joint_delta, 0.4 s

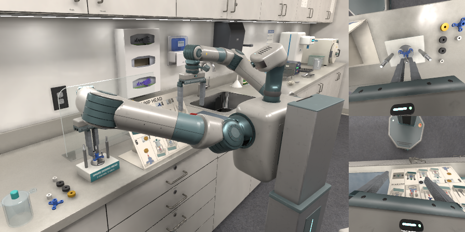R joints 116 6 -79 101 -62 98 -81, 434 79 235, 0 0 -100, 0 100 0, 128. L joints -33 114 29 96 110 -82 29, 529 559 89, -1 0 -100, -21 98 0, 17. Torso joints 636. Base. Camera -479 891 615, 75 -57 -34, -61 -79 0

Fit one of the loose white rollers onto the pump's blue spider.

L499501500498502500498510 B500500500
